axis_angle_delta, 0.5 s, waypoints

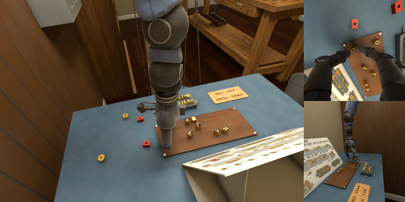R 240 -878 60, 0 0 -100, -22 98 0, 72, tips 0 -22 177, 15 20 178, -15 125 156. Base. Camera 353 -1179 528, -34 65 -68, 92 38 -10

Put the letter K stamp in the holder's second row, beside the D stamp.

position: 0.0 -0.3 -2.2; rotation: 0.15 0.13 0.98 0.5; gripper: 7.2; thumb: 0.0 0.0 0.0; index: 0.0 0.0 0.0; middle: 0.0 0.1 -0.1
base: 0.0 0.0 0.0
